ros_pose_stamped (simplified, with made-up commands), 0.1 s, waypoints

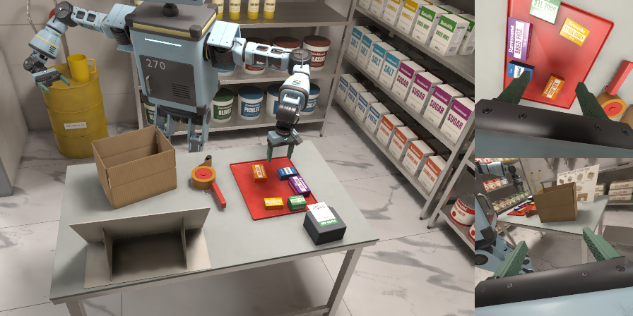R 230 -507 232, 39 91 -17, 92 -39 1, 96. L 318 600 195, 0 -1 -100, 61 -79 1, 79. Base. Camera 1545 739 1124, -76 -20 -61, -30 95 6
right_pose: {position: {x: 0.2297, y: -0.5068, z: 0.2324}, orientation: {x: -0.637, y: -0.422, z: -0.540, w: 0.353}}
right_gripper: {position: 0.0959}
left_pose: {position: {x: 0.3183, y: 0.5999, z: 0.1951}, orientation: {x: 0.946, y: 0.323, z: -0.001, w: 0.004}}
left_gripper: {position: 0.0795}
base: {forward: 0.0000, left: 0.0000, turn_left: 0.000}

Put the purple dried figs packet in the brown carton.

right_pose: {position: {x: 0.2296, y: -0.5067, z: 0.2314}, orientation: {x: -0.634, y: -0.424, z: -0.542, w: 0.354}}
left_pose: {position: {x: 0.2907, y: 0.6684, z: 0.1418}, orientation: {x: 0.945, y: 0.327, z: 0.001, w: 0.000}}
base: {forward: 0.0004, left: 0.0001, turn_left: -0.001}
